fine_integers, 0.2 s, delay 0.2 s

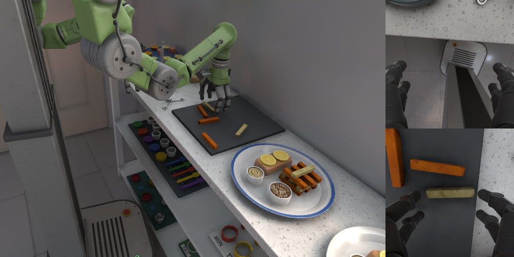R 487 6 40, -1 0 -100, -16 99 1, 86, tips 19 -51 147, 18 51 147, -18 51 147, -18 -51 146. L 184 189 70, 0 0 -100, 22 -98 0, 126, tips 18 74 147, 18 -74 147, -18 -74 147, -18 74 147. Base. Camera 30 -806 565, 35 74 -58, 93 -37 9
48658,620,3969,2446,-31243,-69,8588,1857,-5102,14679,1842,5086,14674,-1842,5120,14663,-1842,-5124,14648,18374,18872,6964,-31212,-3483,-47,12610,1842,7400,14657,1842,-7408,14653,-1842,-7408,14653,-1842,7407,14654,0,0,0

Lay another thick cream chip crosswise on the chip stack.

48729,576,3207,2444,-31271,-76,8634,1856,-5119,14678,1842,5119,14672,-1842,5154,14661,-1842,-5225,14640,18375,18869,6965,-31217,-3483,-41,12610,1842,7400,14657,1842,-7408,14653,-1842,-7409,14653,-1842,7408,14653,6,-2,0
